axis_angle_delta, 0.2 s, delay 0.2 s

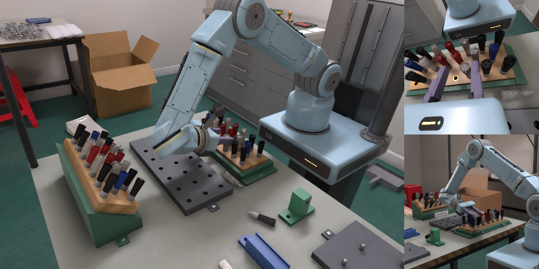R 437 24 876, -95 0 -33, 0 100 2, 45. Base. Camera 879 525 1307, -49 -69 -53, -83 56 3

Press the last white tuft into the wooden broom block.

position: 0.4 1.1 3.7; rotation: -0.01 -1.00 0.00 5.6; gripper: 7.2
base: 0.0 0.0 0.0
